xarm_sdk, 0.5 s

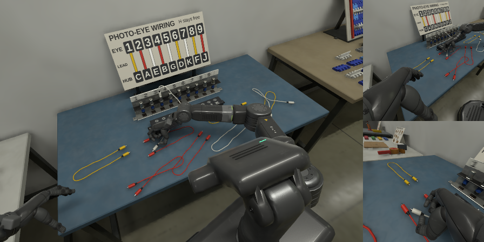R 566 -51 25, -20 43 -88, 90 43 0, 13, tips 17 27 106, 17 67 108, 6 44 74, -10 41 66, -21 39 59. L 431 349 162, -21 -42 -88, -89 45 0, 96, tips 15 12 123, 21 -106 124, 4 -106 125, -13 -107 122, -28 -104 102. Base. Camera 27 141 785, 57 -36 -74, -59 -81 -6
right.set_servo_cartesian([566.4, -51.3, 25.2, -180.0, -28.1, 115.5])
right.set_gripper_position(115)
right.move_thumb(17.3, 27.1, 106.1)
right.move_index(17.4, 66.5, 107.5)
right.move_middle(6.5, 43.6, 73.7)
right.move_ring(-9.9, 40.6, 65.9)
right.move_little(-21.1, 39.0, 59.3)
left.set_servo_cartesian([431.0, 349.1, 161.9, -179.8, -28.3, -116.9])
left.set_gripper_position(850)
left.move_thumb(15.1, 12.0, 123.1)
left.move_index(21.1, -105.7, 124.2)
left.move_middle(4.0, -106.2, 125.3)
left.move_ring(-12.5, -106.9, 121.6)
left.move_little(-28.1, -104.4, 102.2)
base.move(0.0, 0.0, 0.0)

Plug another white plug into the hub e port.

right.set_servo_cartesian([562.5, -33.2, -0.6, -179.8, -28.1, 113.3])
right.set_gripper_position(116)
right.move_thumb(17.2, 27.2, 106.1)
right.move_index(17.5, 67.0, 107.6)
right.move_middle(6.5, 43.5, 73.3)
right.move_ring(-9.9, 40.6, 65.7)
right.move_little(-20.8, 39.1, 59.3)
left.set_servo_cartesian([431.0, 349.2, 161.9, -179.7, -28.3, -116.9])
